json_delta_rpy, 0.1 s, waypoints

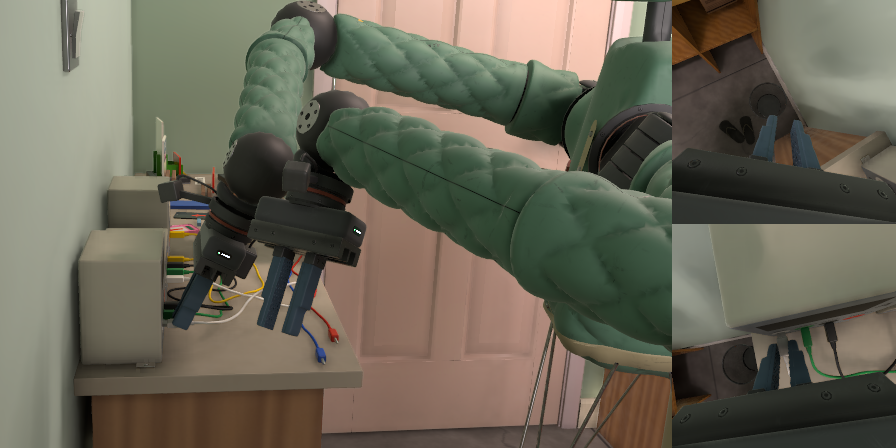R 653 340 56, 42 13 -90, 30 -96 0, 13. L 502 498 126, 18 43 -88, 92 -39 0, 20. Camera 356 1297 448, 11 -96 -26, -99 -13 5

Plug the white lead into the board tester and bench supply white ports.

{"right": {"position": {"x": 17.6, "y": 5.7, "z": -0.3}, "rotation": {"roll": 0.8, "pitch": -1.9, "yaw": -0.1}, "grip": 0.00}, "left": {"position": {"x": -0.3, "y": 0.0, "z": 0.0}, "rotation": {"roll": 0.1, "pitch": 0.0, "yaw": -0.5}}}
